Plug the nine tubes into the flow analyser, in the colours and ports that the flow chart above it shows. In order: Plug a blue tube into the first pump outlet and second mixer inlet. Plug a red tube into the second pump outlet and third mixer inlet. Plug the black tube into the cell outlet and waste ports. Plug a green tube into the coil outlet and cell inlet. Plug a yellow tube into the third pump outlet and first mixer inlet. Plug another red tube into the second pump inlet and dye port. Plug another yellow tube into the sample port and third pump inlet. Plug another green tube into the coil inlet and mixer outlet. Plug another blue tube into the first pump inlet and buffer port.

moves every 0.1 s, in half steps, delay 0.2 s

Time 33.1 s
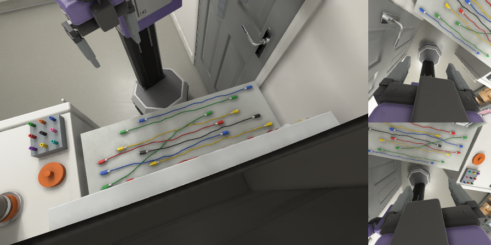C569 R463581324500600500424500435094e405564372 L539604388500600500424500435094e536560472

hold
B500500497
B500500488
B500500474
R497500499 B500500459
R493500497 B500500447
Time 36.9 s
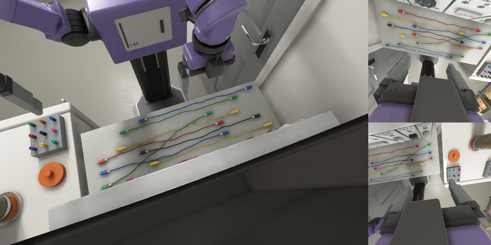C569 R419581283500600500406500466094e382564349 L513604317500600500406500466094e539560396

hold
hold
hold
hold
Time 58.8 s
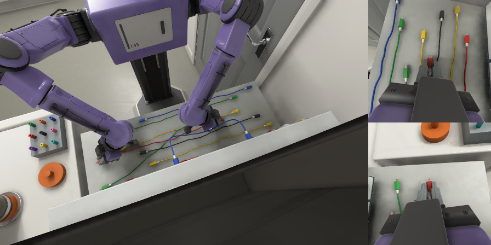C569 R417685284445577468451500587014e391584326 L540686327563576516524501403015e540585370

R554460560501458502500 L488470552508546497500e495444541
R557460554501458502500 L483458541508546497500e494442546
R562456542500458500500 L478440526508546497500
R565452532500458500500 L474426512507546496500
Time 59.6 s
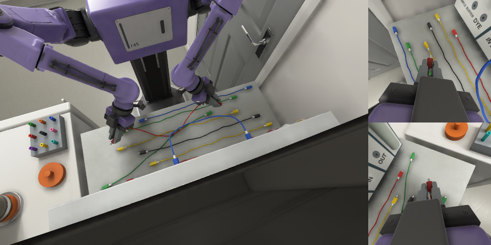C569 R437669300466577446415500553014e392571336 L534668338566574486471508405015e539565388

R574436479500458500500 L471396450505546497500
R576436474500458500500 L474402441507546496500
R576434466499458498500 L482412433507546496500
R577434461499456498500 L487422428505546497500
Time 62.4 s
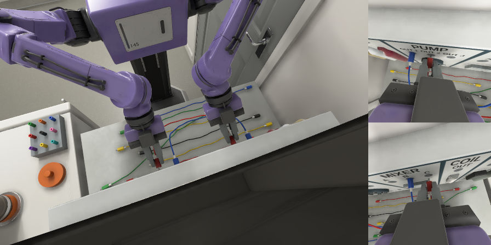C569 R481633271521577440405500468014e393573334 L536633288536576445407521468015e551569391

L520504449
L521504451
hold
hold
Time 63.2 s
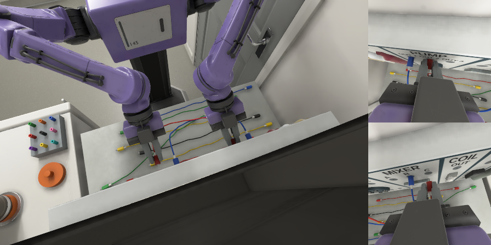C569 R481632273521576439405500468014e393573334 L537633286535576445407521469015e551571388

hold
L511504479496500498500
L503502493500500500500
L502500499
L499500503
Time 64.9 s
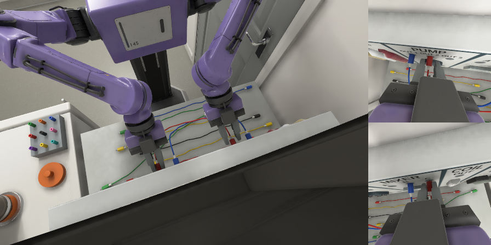C569 R482633267521577440406500466014e396575332 L535630289535576445407520469026e551569392

L489482516
L497496499
hold
hold
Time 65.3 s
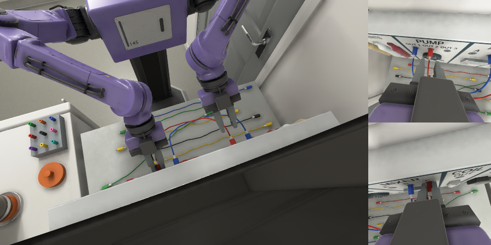C569 R483633267522577440406501466014e396576331 L532625295535575445407520469026e551566396

R505504478494500499500
R502502492499500498500
R502502499500500500500
R501502502
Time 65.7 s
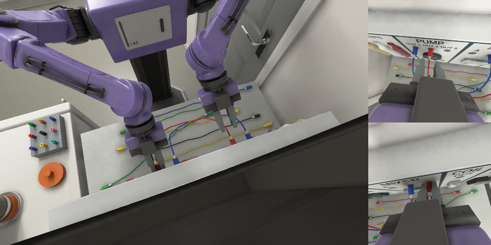C569 R483633267522577440406500466014e395575331 L532626294535576445407520469026e551566396

R501502502500500500500
R501502502500500500511
hold
R501500502
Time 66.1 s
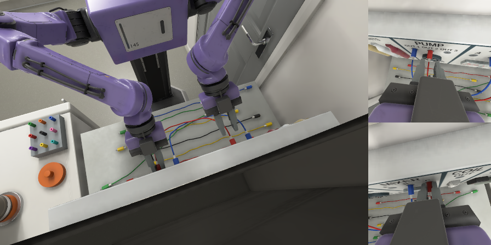C569 R483633267522577440406501466025e395575332 L533626293535576445407520469026e551566396

hold
hold
hold
L500498500
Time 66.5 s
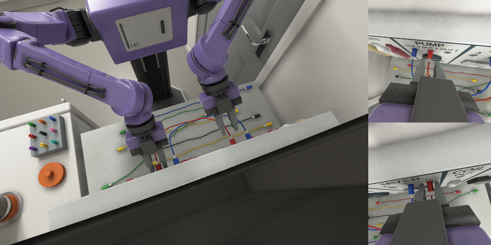C569 R483633267522577441406501466025e395575332 L533626293535576445407520469026e551566396

R500498500
R498494504
R493478516 L499500503
R488462529500504500500 L500500507500496500500
R475464547499514498500 L507498522498488501500
R462480557499526498500 L513496539497476502500
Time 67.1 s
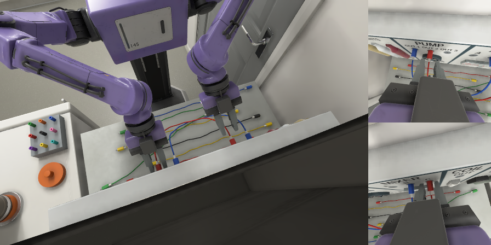C569 R482631268522577440406501467025e393573334 L533626293535576445407520469026e551566396

R448508561498536497500 L527502554497468502500e491480531
R440530559498544497497 L541510564494462502497
R437550554498546497500 L552520564494458502500
R438562548498548497500 L559526564494456502500
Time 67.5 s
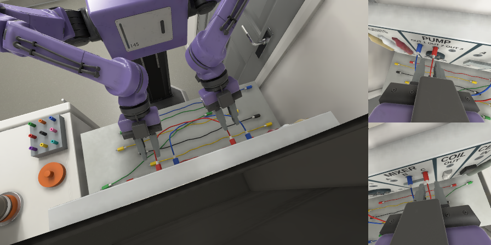C569 R475629278514577437402502481024e390569339 L535626300542575449412519456026e550563401

R443572545498548497500 L562534560497456502500
R447578543498548497500 L561538559497458502500
R452586540498548497500 L559546555497458502500
R456590539498548497500 L559548553494458502500
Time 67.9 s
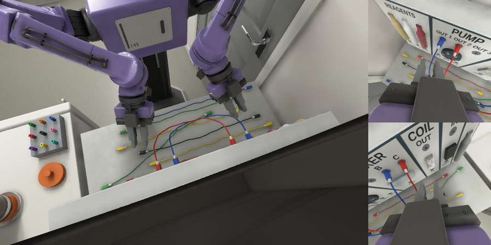C569 R465639286498575434401505509022e391567341 L545631311553574458426516435023e551562405

R461592536498548497500 L559554548494456502500
R466594536498546497500 L558558546495456503500
R470592531498546497500 L555562543495456503500
R473590529498546497500 L554564541495458503500
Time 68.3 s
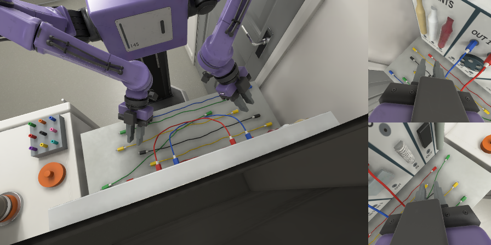C569 R457654293481575436407507536022e400568338 L555639320561574470444512418023e552562405

R478584526498548497500 L554566537496458500500
R482576521498548497500 L553568535496458500500
R489566516497548495500 L551570532494458502500
R493556511497546495500 L547570530495456503500
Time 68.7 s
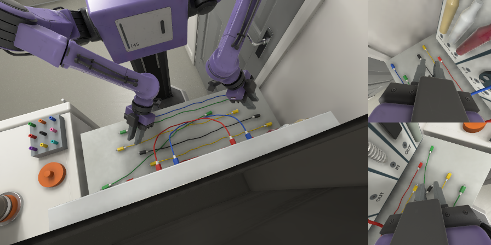C569 R453670297465574443421510560022e410575332 L565650327565574484467509406023e554565401

R500542507497546495500 L545570526495456503500
R506530501498546497500 L540570522495458503500
R511520495498546497500 L539568518494458502500
R515512490498546497500 L536568515494458502500
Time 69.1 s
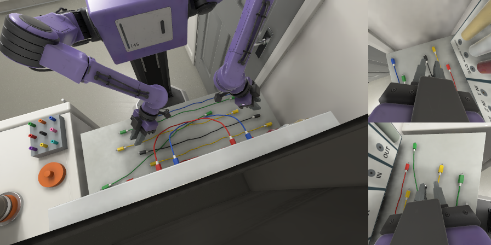C569 R452679299452574453441513580022e417582328 L573662332566575499492506400023e557571395

R519506486497546495500 L535568511494458502500
R520504480497546495500 L531570509495460503500
R520512476497544495500 L528568499495462503500
R518518472498540497500 L524564492497466502500
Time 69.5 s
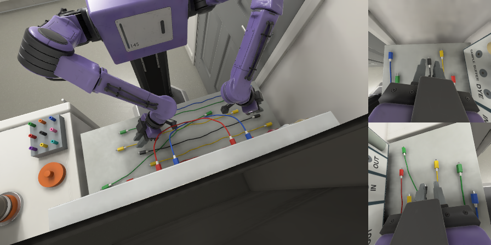C569 R454681298443575466466515593022e422587326 L579674334564576513517502401023e560579388

R513516480499526498500 L514544491496478500500
hold
L500504500
R497498502 L499498503500500500500
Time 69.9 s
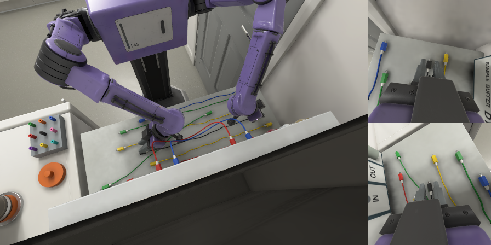C569 R458684293438575479486517598022e426593325 L583684333560577523535500406023e562587383

hold
hold
hold
hold
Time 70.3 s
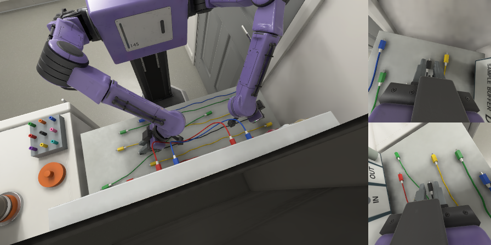C569 R457684294438575478486517598022e426593325 L583684333560577523535500406023e562587383

R500502500 L498502501
R498516497497492499500 L500516500
R497532492497484499500 L500534500
R497540492 L502542499
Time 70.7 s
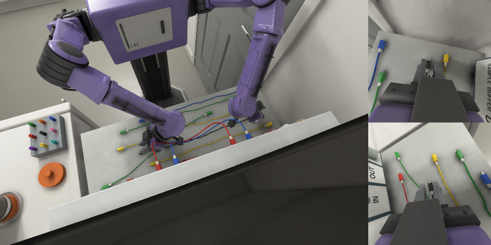C569 R457684293438575478486517598022e426593324 L583685333560577523535500406023e562587382

R499538491 L500538500
R501528494 L500526500
R501518497 L498516501
R500510500
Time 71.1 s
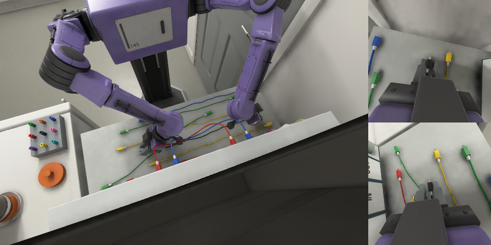C569 R457690292440575473480518596022e427597323 L583691333560577523535500406023e562591380

R500504500
hold
R500502500500498500487 L500500500500500500487
hold
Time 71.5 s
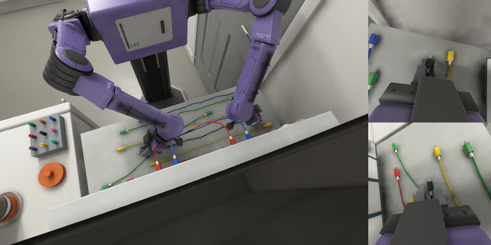C569 R457692292440575473480518596022e427597323 L583692333560577523535500406023e562592380

hold
hold
R498496501502500499494 L500496500500500500494
R496476505503496501500 L496478500497504502500
R491454513502488503500 L487456501495510503500
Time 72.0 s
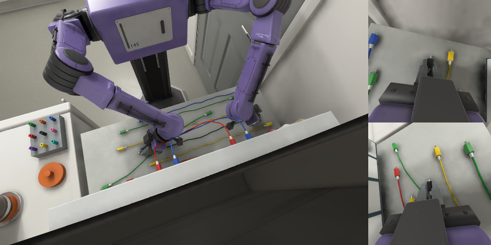C569 R457692292440575473479518596014e427597323 L583692333560577523535500406015e562591380

R480444524505476508500 L463444505489520505500
R469448536506466513500 L435446510485526507500
R459460540508460516500 L408460511482530509500
R454470539508458516500 L390470510482532509500
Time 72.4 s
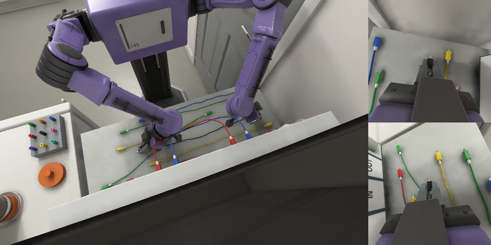C569 R455685294441574469470515594014e424590325 L580686333560579515528497404015e563584386

R450474534511456517500 L377482507482534509500
R449470528510456515500 L367484503480536510500
R448464519510458515500 L361486498480536510500
R449456509508460516500 L358486492480536510500
